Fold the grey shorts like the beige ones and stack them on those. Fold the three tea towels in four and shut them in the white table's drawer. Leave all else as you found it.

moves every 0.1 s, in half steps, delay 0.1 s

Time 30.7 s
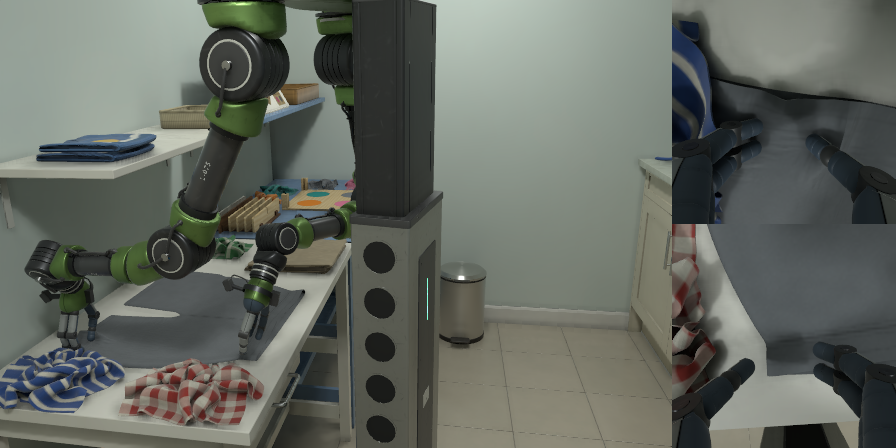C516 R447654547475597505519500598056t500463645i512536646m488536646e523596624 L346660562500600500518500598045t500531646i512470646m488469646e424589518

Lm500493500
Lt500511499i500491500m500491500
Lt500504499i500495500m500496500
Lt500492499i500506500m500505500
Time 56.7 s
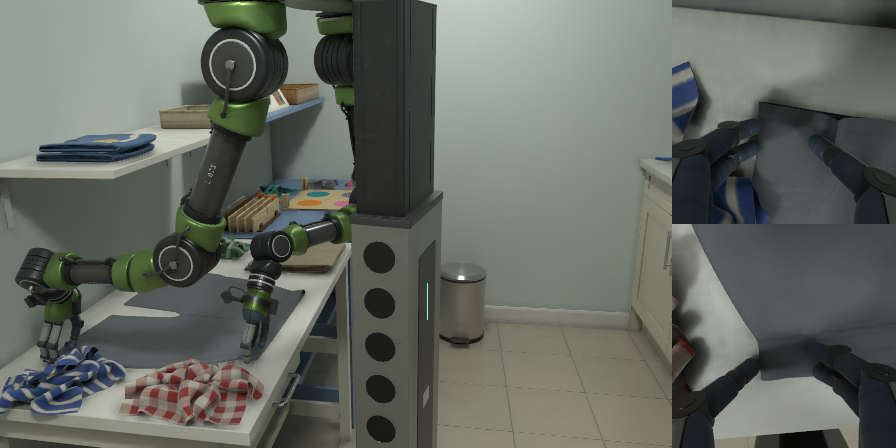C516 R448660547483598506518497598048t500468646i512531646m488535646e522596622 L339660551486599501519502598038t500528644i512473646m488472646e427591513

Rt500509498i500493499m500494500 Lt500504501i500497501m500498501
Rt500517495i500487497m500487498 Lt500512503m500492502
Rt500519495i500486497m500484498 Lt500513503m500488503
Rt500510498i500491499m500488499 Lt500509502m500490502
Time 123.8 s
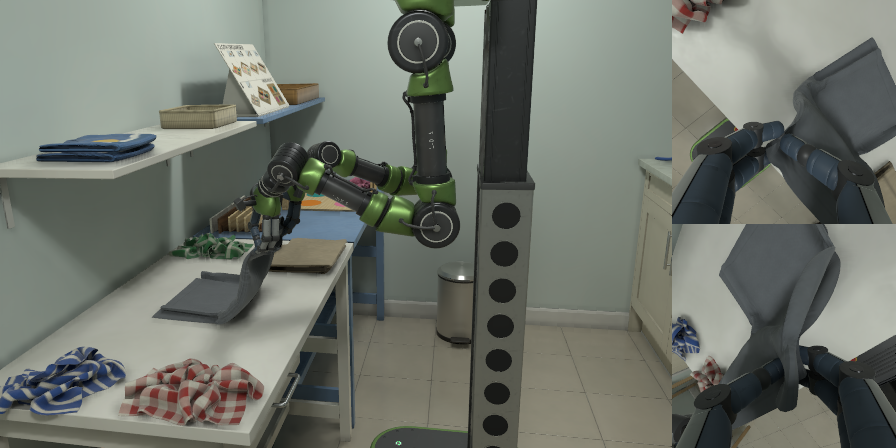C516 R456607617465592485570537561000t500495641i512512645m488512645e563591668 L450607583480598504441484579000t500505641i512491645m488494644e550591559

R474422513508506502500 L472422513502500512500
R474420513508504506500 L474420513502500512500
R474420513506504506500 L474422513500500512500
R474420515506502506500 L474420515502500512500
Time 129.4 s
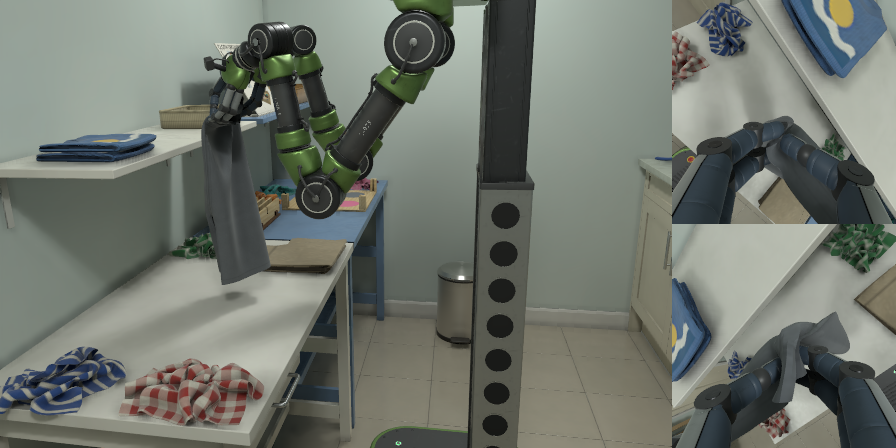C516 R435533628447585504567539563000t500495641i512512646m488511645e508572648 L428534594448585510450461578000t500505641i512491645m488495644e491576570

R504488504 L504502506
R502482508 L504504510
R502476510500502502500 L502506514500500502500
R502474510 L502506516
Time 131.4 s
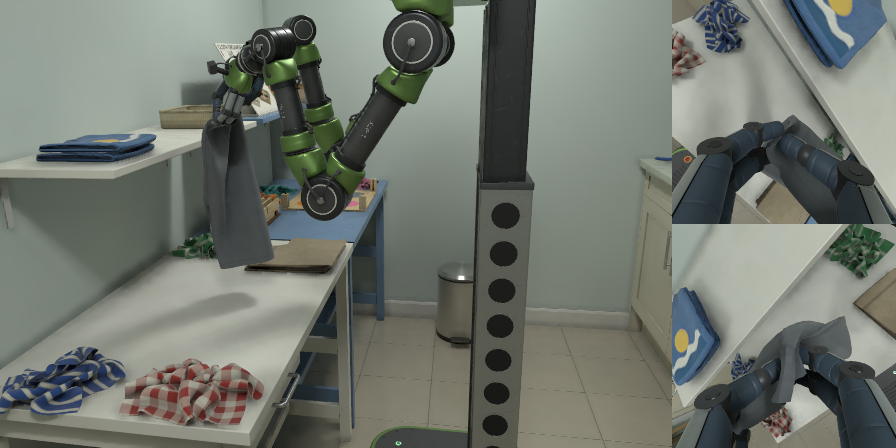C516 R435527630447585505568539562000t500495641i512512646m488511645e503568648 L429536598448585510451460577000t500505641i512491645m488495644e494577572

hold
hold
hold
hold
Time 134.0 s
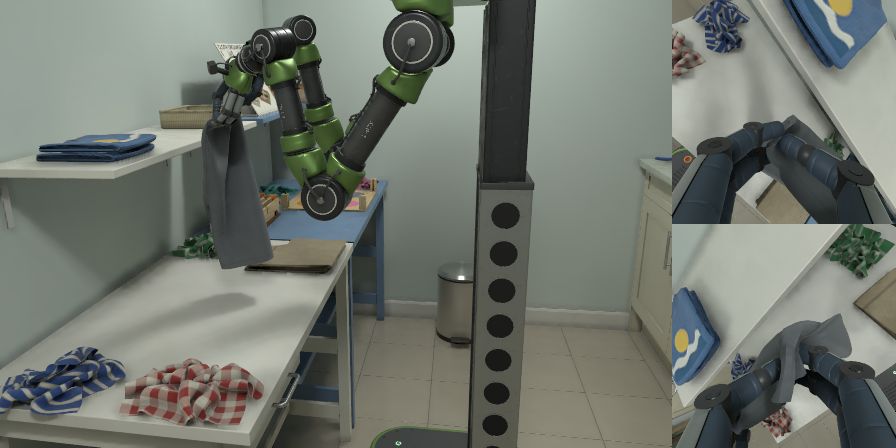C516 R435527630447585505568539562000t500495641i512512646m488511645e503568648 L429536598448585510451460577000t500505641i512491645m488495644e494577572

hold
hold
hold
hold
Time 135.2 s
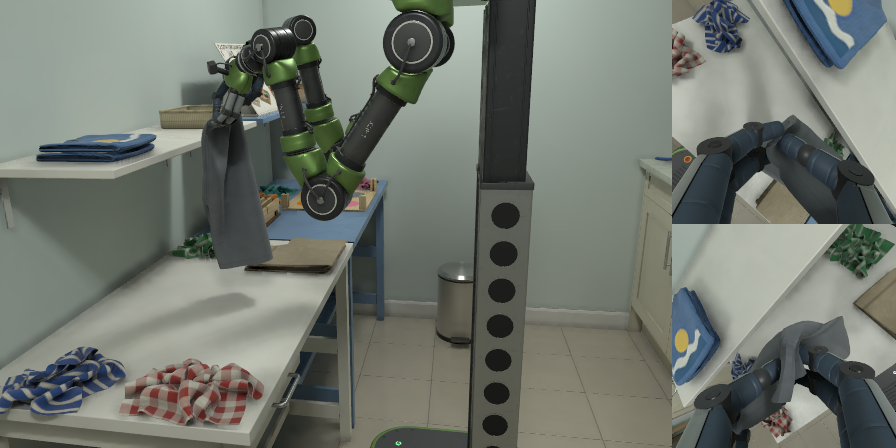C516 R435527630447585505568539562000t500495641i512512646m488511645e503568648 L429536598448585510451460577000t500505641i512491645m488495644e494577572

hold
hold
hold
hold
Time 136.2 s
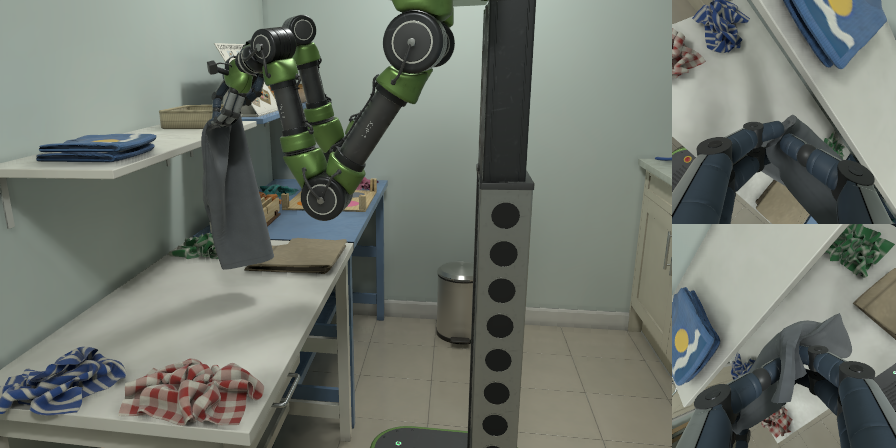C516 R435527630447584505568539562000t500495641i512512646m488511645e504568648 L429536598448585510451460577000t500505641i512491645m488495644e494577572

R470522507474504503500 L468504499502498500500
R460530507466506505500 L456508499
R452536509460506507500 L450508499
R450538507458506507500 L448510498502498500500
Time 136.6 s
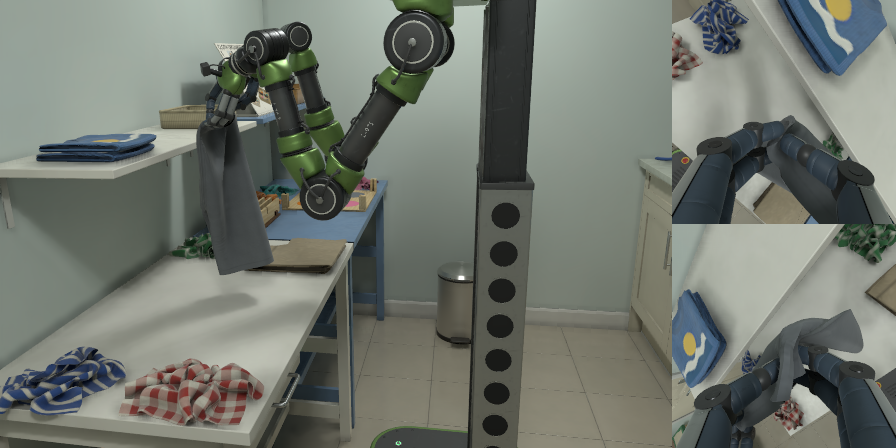C516 R429531631445583493569549553000t500495641i512512646m488511645e507572654 L422537598448585510450460577000t500505641i512491645m488495644e492576571

R454538507460506507500 L452512497
R462544505464506507500 L460520497502496502500
R480550503476504505500 L478536497
R498556500 L496548498
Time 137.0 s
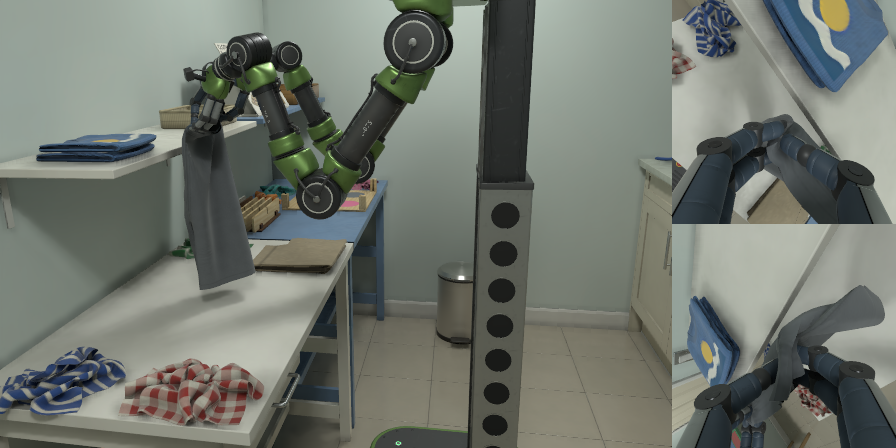C516 R421538631442578477568562538000t500495641i512512646m488511645e514577660 L414540597448585510449459576000t500505641i512491645m488495644e492577570

R508540500 L508540498500500500500
R508522500
hold
hold
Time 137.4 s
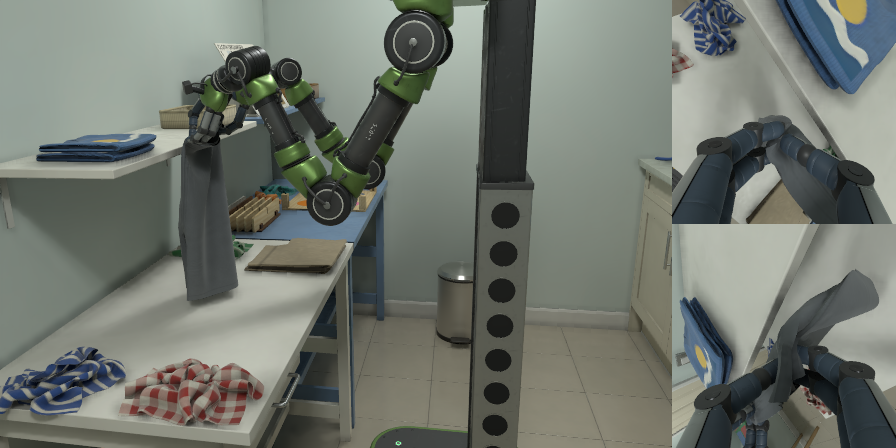C516 R421545631441577474568564536000t500495641i512512646m488511645e519580661 L414546597448585510449459576000t500505641i512491645m488495644e497579569

hold
hold
hold
hold
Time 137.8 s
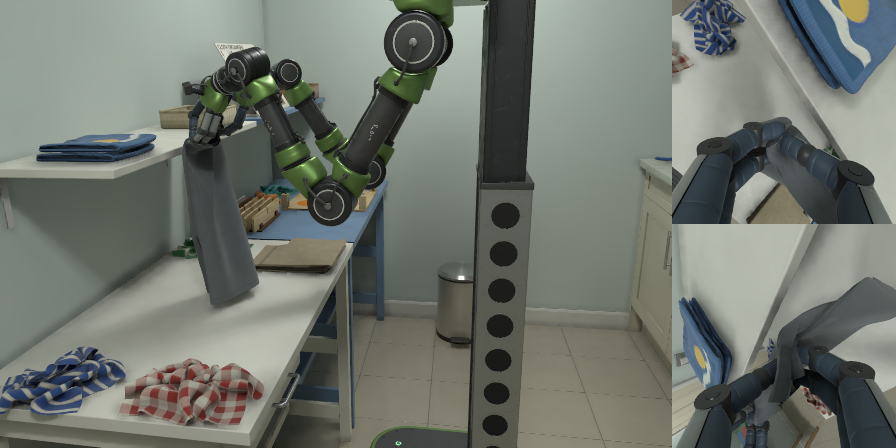C516 R420545631442577474568564536000t500495641i512512646m488511645e519580661 L414547597448585510449459576000t500505641i512491645m488495644e497579569

hold
hold
hold
hold
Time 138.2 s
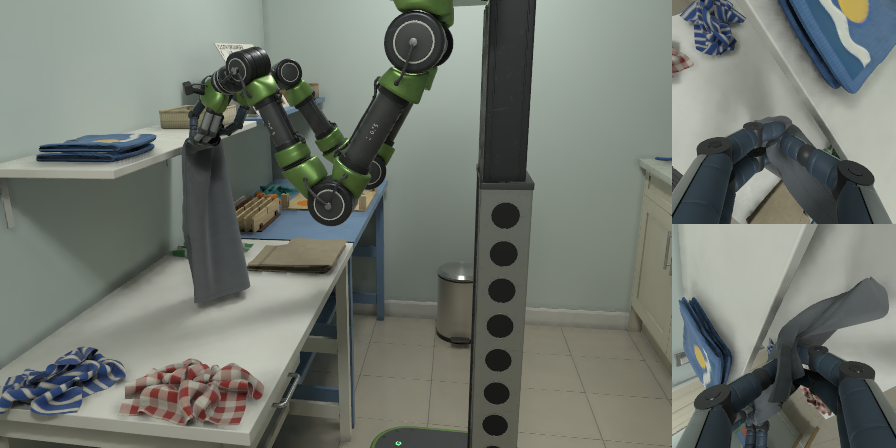C516 R421545631441577474568564536000t500495641i512512646m488511645e519580661 L414546597448585510449459576000t500505641i512491645m488495644e497579569

hold
hold
R518514497500500498500 L516514498500500498500
R534532495 L532532495500500496500
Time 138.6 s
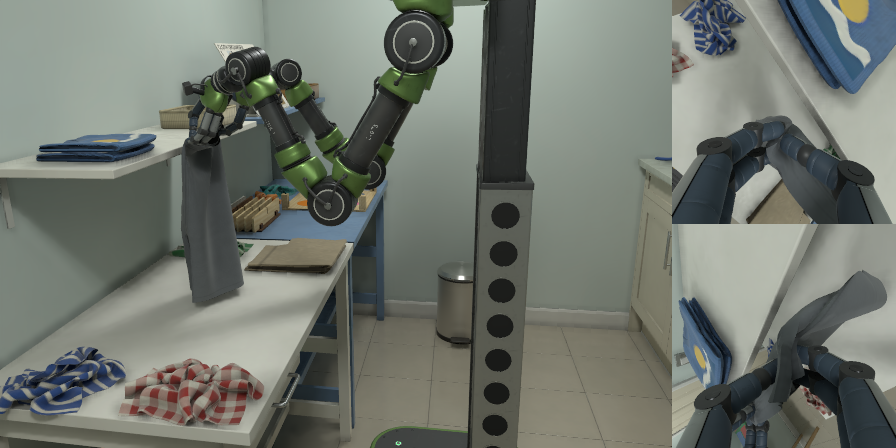C516 R421545631442577474568564536000t500495641i512512646m488511645e519581661 L414547597448585510449459576000t500505641i512491645m488495644e498580569

R546548493500498494500 L544546493498500494500
R550550493500498494500 L550550493498500494500
R552550490498496494500 L552550492498500492500
R550550491498496494500 L550552493498500492500
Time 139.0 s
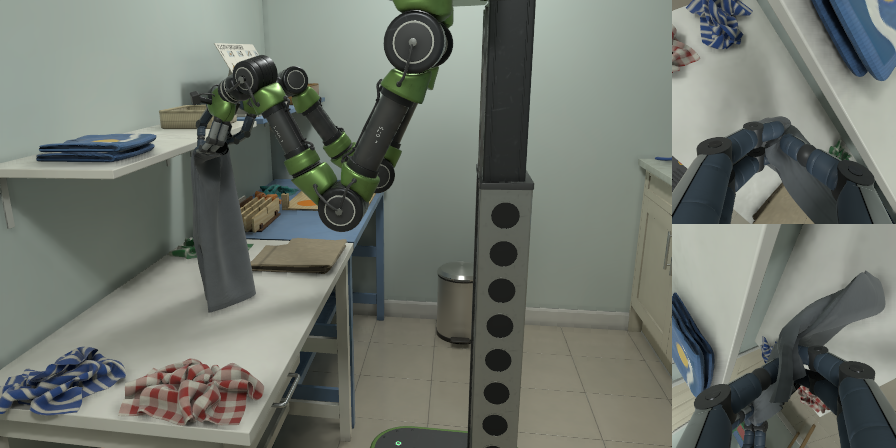C516 R428553630444579474570562537000t500495641i512512646m488511645e529585662 L421554596451587510447462576000t500505641i512491645m488495644e507584567

R550552491498496492500 L550552491498500490500
R550550493500496490500 L550552491498500490500
R550550493500496490500 L550550491498500490500
R550550493498496490500 L550550491498500490500
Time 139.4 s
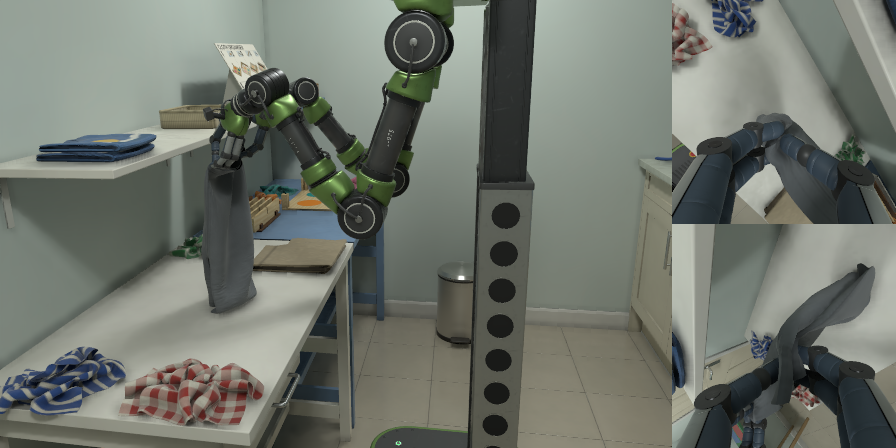C516 R436562628449581472572559538000t500495641i512512646m488511645e539588663 L429563594456589508445465576000t500505641i512491645m488495644e517588565

R552550490498496490500 L550550491498500490500
R552550490498496490500 L550548493498500488500
R552550490498494490500 L550548493498500488500
R550548491498494490500 L550550491498500488500
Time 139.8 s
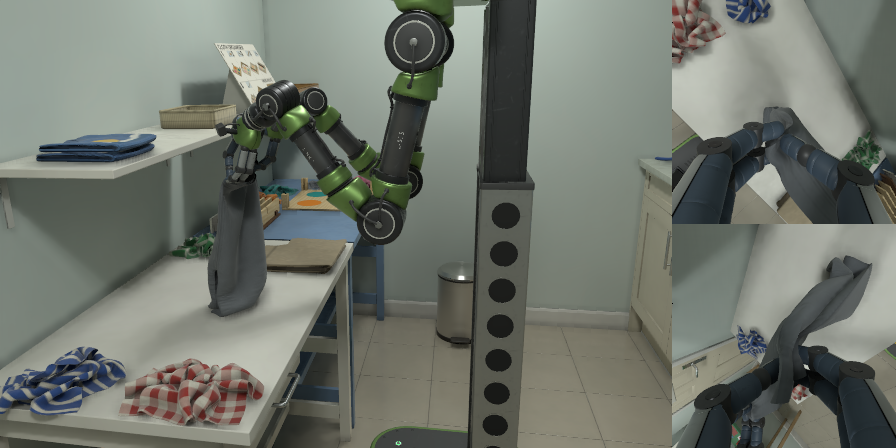C516 R444571627454583470574555539000t500495641i512512646m488511645e548590665 L437572592461592507443470577000t500505641i512491645m488495644e527590563

R550548493498496490500 L552550490498500490500
R550548491498496490500 L552550490498500490500
R550550491498496490500 L552550490498500490500
R550550491500496492500 L550550491498500490500
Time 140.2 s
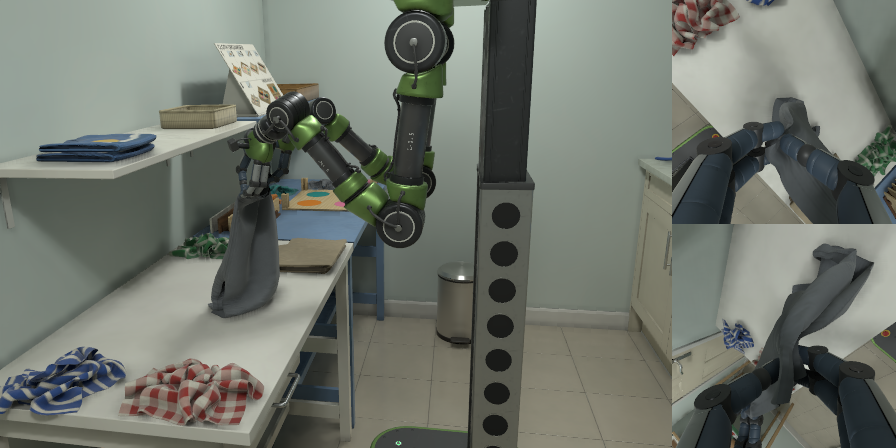C516 R452579625460585467576551540000t500495641i512512646m488511645e558591667 L446581591467594506441475577000t500505641i512491645m488495644e538591560

R550550493500496492500 L550550491498500490500
R550550493498494490500 L550550491498500488500
R550552493498494490500 L550552491498500488500
R550552491498496490500 L548552493500500490500
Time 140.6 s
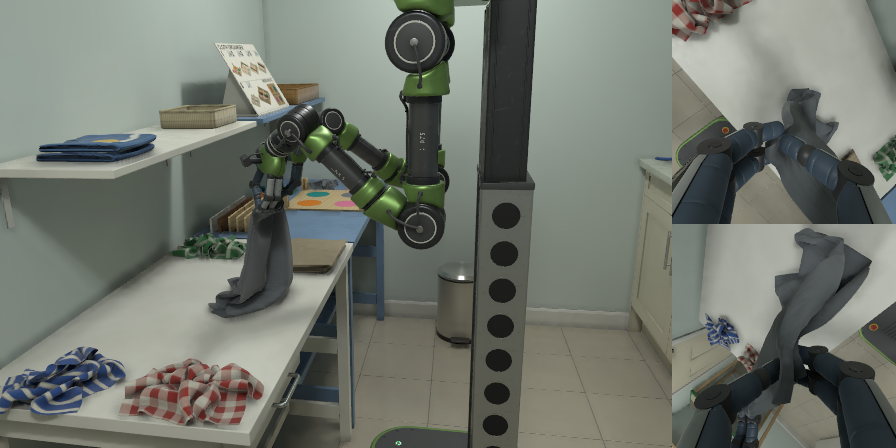C516 R461588624465587465577548542000t500495641i512512646m488511645e567591669 L454590589473596505440479577000t500505641i512491645m488495644e549591558

R548554491498496492500 L546552493500500492500
R546552491498496492500 L546552491498500492500
R546554493500496492500 L546554491498500490500
R548554493500496490500 L546554491498500490500
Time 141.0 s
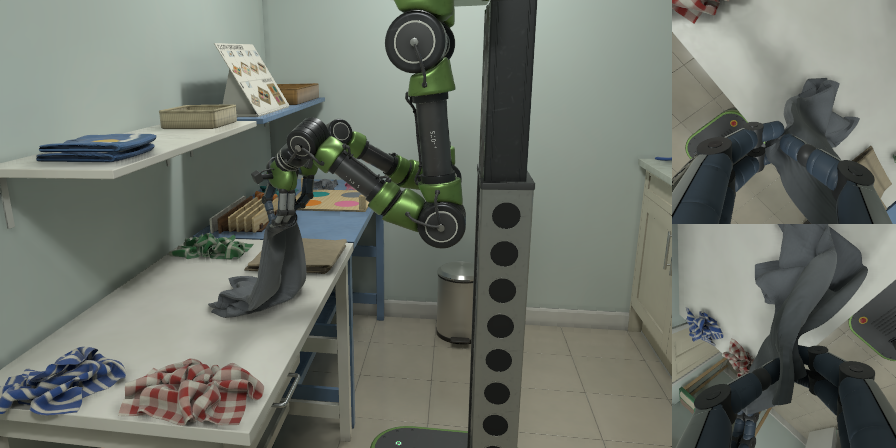C516 R468597622471588463579544543000t500495641i512512646m488511645e576590672 L462599588478598504439483577000t500505641i512491645m488495644e559589556

R548554493500496490500 L548554491498500490500
R546554491498496492500 L548554491498500492500
R546554491498496492500 L548554491498500492500
R546554491498496492500 L546554493498500492500
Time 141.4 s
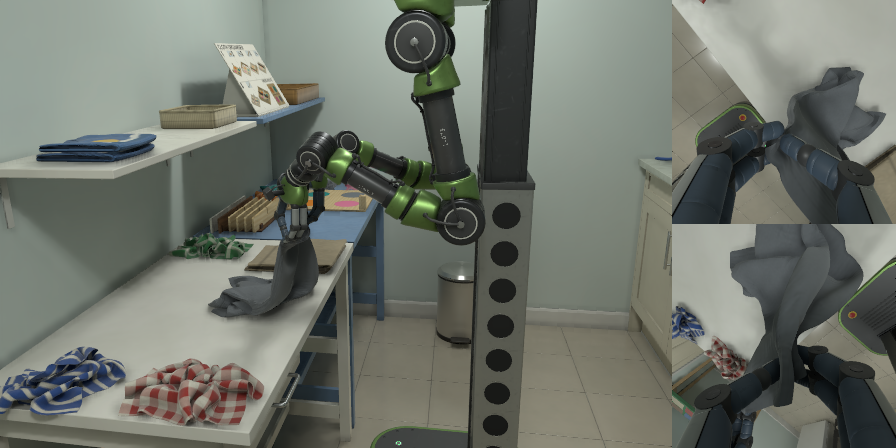C516 R476607621476590462580540545000t500495641i512512646m488511645e583588675 L469608586484599503438488578000t500505641i512491645m488495644e569587554

R546552493498496492500 L546554493498500490500
R546554493498496492500 L546554491500500490500
R546554493498496492500 L544554491500500492500
R544556491498496492500 L544556491498500492500
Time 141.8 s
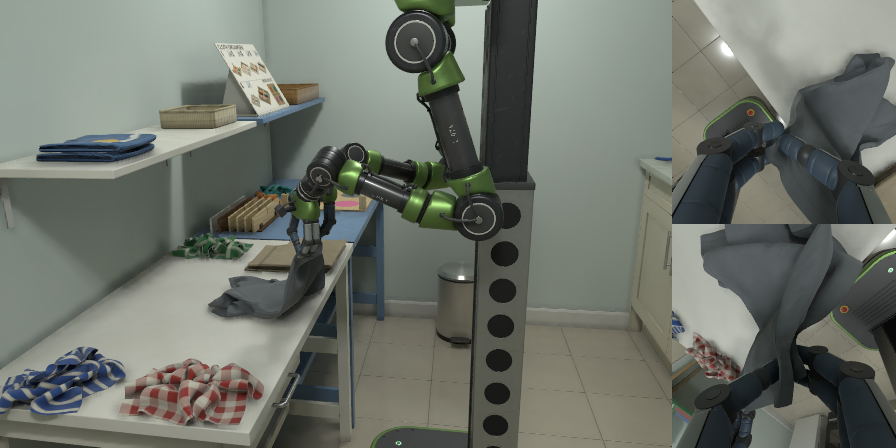C516 R484616619481590461581537546000t500495641i512512646m488511645e589587678 L477618585489599502438492578000t500505641i512491645m488495643e577584552

R544558493500496492500 L542556493498500492500
R542556493500496492500 L542556493498500492500
R542558493 L542558493500500492500
R540558493498498494500m500483492 L540558493500500494500
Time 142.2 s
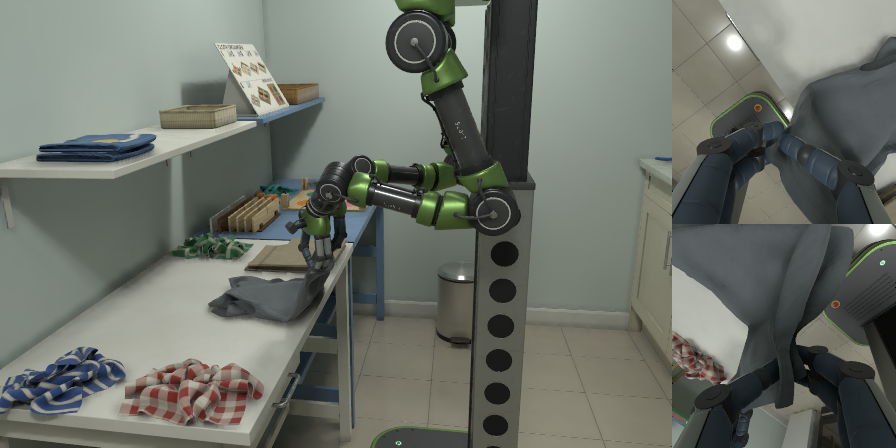C516 R491626618486591460581533548000t500495641i512512646m488512645e594585681 L484627583494600501437495578000t500505641i512491645m488495643e583581550

R540558493498498494500 L540558491498500494500
R538556493498496492500 L540556491498500494500
R534548493 L534548493498500494500
R526538495500498496500 L526538495500500494500
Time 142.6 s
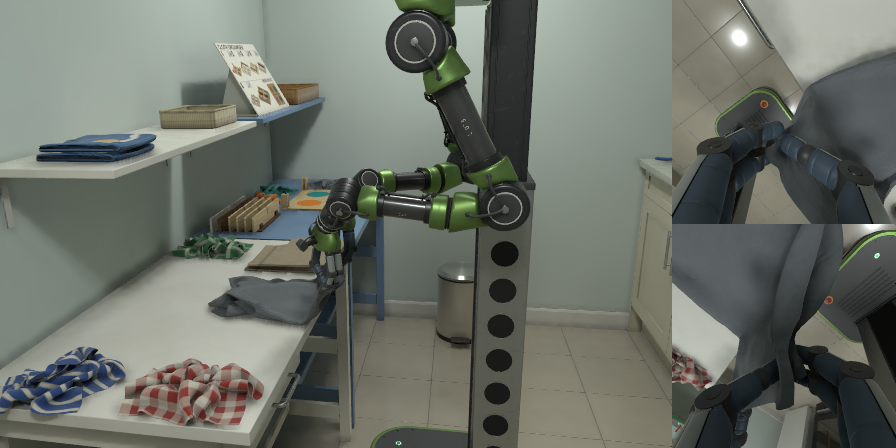C516 R498636617490591459581531549000t500495641i512512646m488511645e596583683 L491637582498600500437498578000t500505641i512491645m488495643e588578549

R516524498 L516524498
R506510500500500498500
R502502500
hold
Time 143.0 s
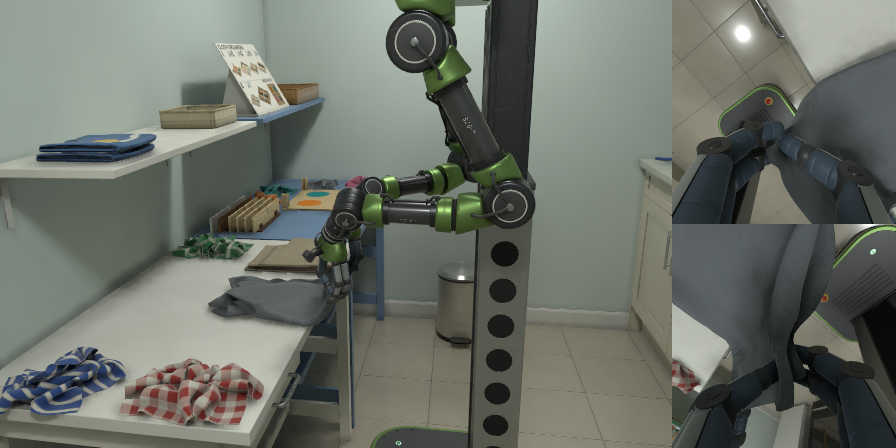C516 R500640616492591459582530549000t500495641i512512646m488511645e597583684 L494641582500600500437500578000t500505641i512491645m488495643e589578549

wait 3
L498500500
L496500500
hold
hold
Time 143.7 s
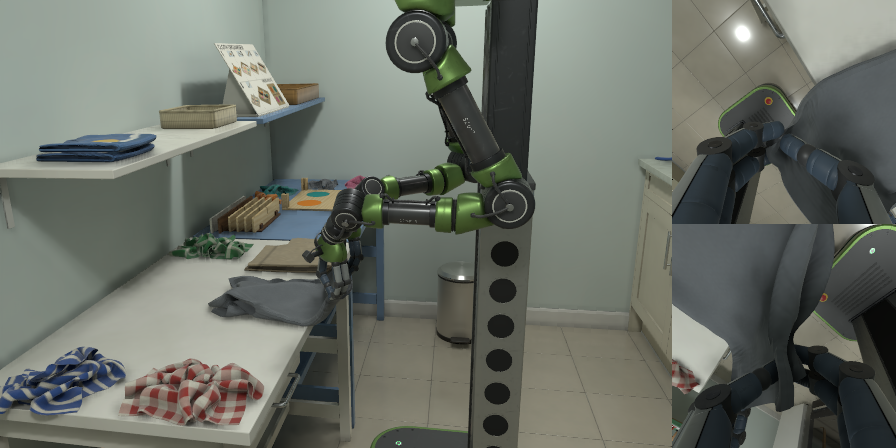C516 R500640616492591459582530549000t500495641i512512646m488511645e597583684 L493641582500600500437500578000t500505641i512491645m488495643e588578549

hold
R500498500 L500498498
R496490500500500502500 L496488500500500502500
R490480500500498504500 L492476500
R482466501502498506500 L484458500500500504500
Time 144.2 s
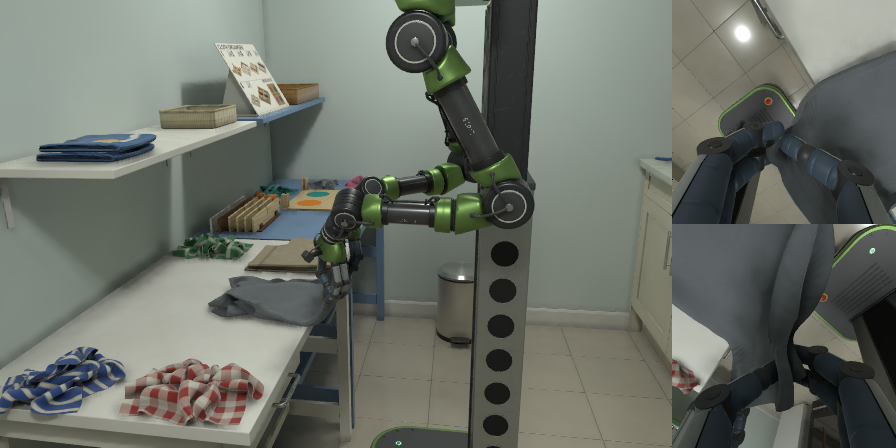C516 R500639616492591459582530549000t500495641i512512646m488511645e596583684 L493641582499600500437499578000t500505641i512491645m488495643e588578549

R476454501502498506500 L478444501500502504500
R474446501502498506500 L476436501500502506500
R472442501502496508500 L474434501500502506500
R472442503502496508500 L474434501500502506500
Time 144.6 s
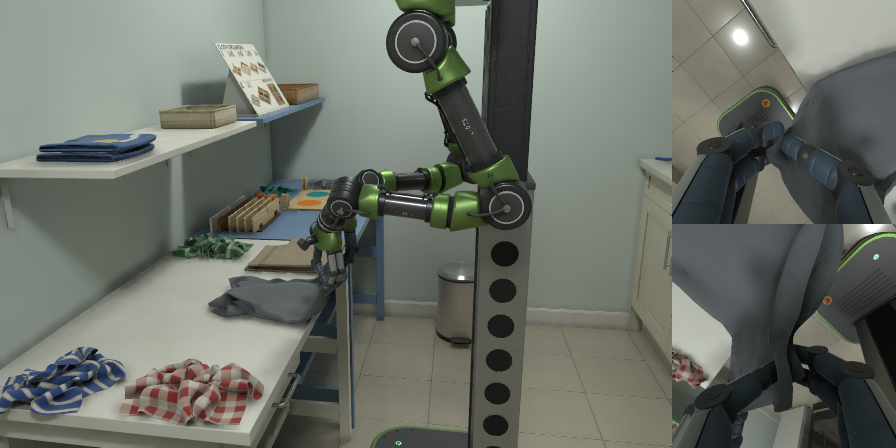C516 R496632616489591459580532551000t500495641i512512646m488511645e595584682 L489631582497600500438497578000t500505641i512491645m488495643e586579551

R470442503502496508500 L474432501500502506500
R472442501502496508500 L476432501500502506500
R472442501502498508500 L474432501502502506500
R470442501502498508500 L472434501502504506500
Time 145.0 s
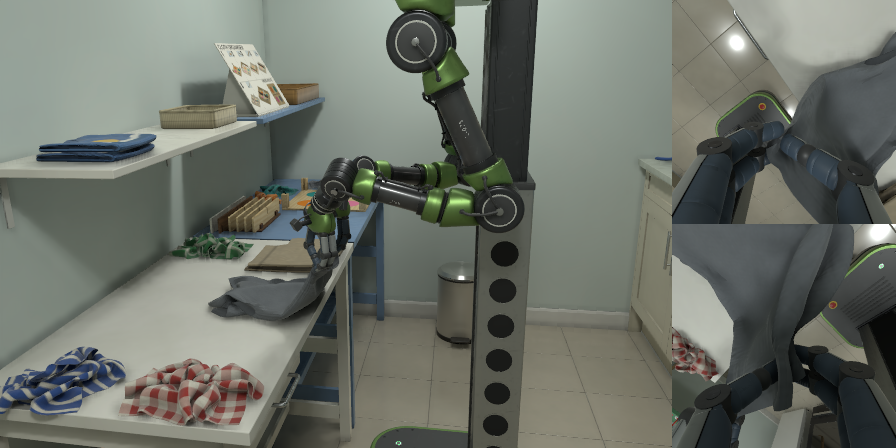C516 R491622616485591460577536553000t500495641i512512646m488511645e592586680 L485620582493600501439495579000t500505641i512491645m488495643e582582552

R468442501502500508500 L470434501500504506500
R466442499502500510500 L468436501500504508500
R464442499502500510500 L468436501500504510500
R464442499502502510500 L466438499502504510500
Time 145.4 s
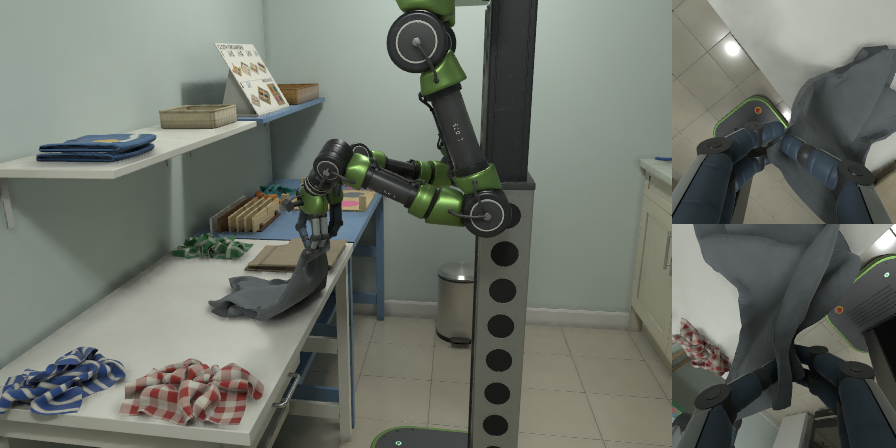C516 R485612617481590461575539554000t500495641i512512646m488511645e587587678 L479609582489599502441492580000t500505641i512491645m488495643e575585554

R464442499502502510500 L466442499502504508500
R464442499502502510500 L476460501
R466444499502502510500 L488478500500502504500
R476460501
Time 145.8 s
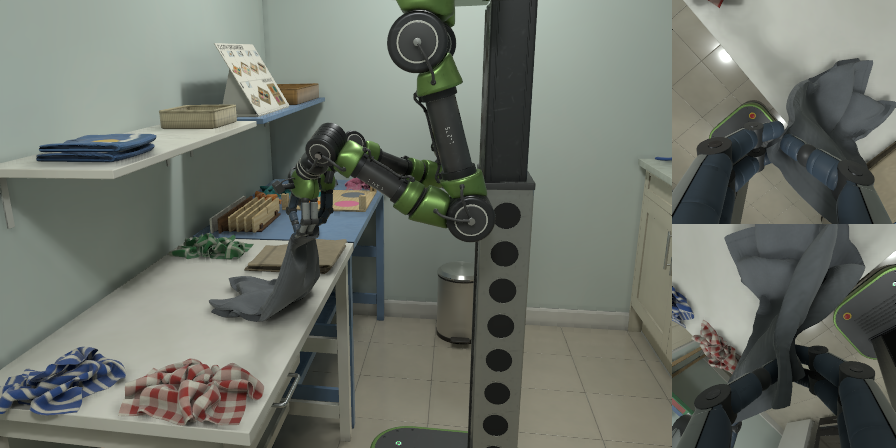C516 R479602616475589463573542554000t500495641i512512646m488511645e580589675 L474600582485599503443489581000t500505641i512491645m488495643e568587556

hold
R500492500500500502500
hold
hold
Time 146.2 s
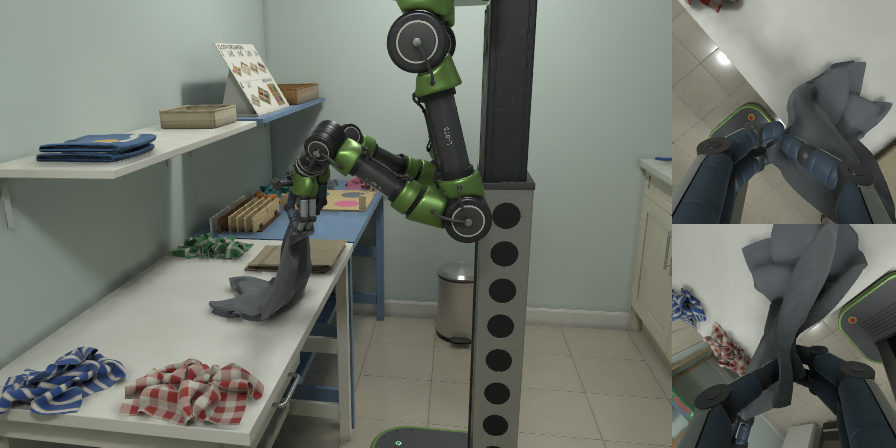C516 R476599616473589463572544554000t500495641i512512646m488511645e579589674 L474600582484599503443488582000t500505641i512491645m488495643e569587556

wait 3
L502500500
hold
hold
B500501500
B498509500
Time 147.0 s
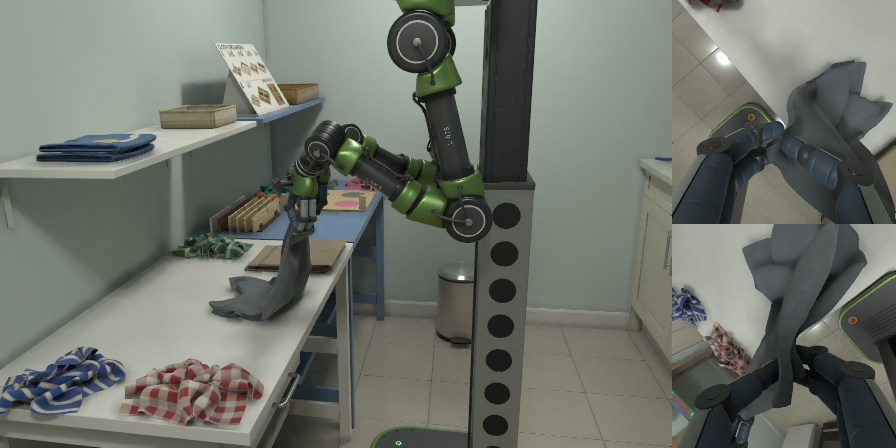C516 R477599616473589463572544554000t500495641i512512646m488511645e579589674 L474600582484599503443488582000t500505641i512491645m488495643e569587556

B496522500
B493537499
B491548499
B490553499
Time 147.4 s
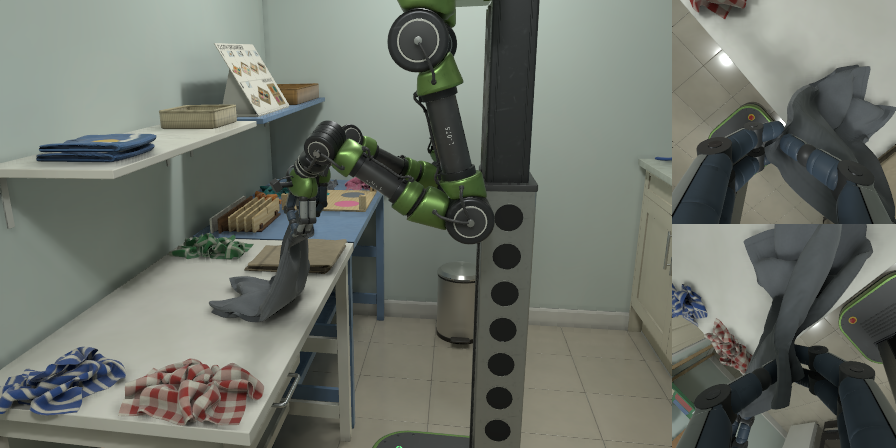C516 R477599607473589463572544553000t500495641i512512646m488511645e579589660 L474600573484599502443489582000t500505641i512491645m488495643e569587542

R502498492 B491550499
B492541499
B495528500
B498512500
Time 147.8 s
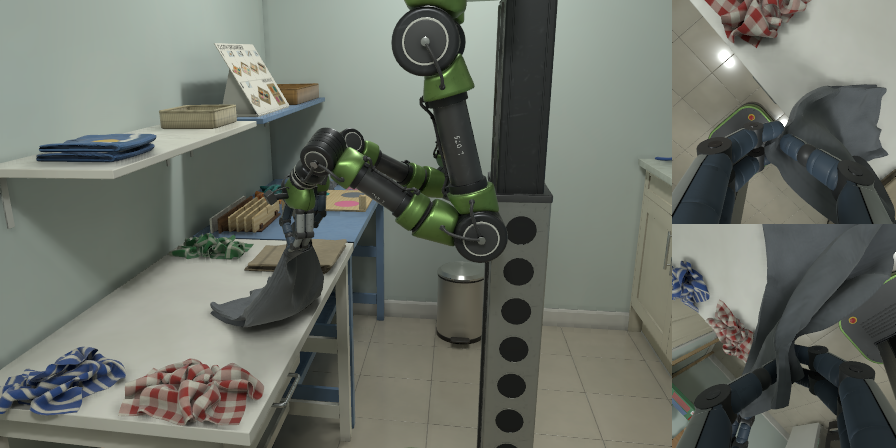C516 R476599583473589464572543554000t500495641i512512646m488511645e579589641 L474600549484599504444488582000t500505641i512491645m488495643e568587523

hold
hold
hold
hold
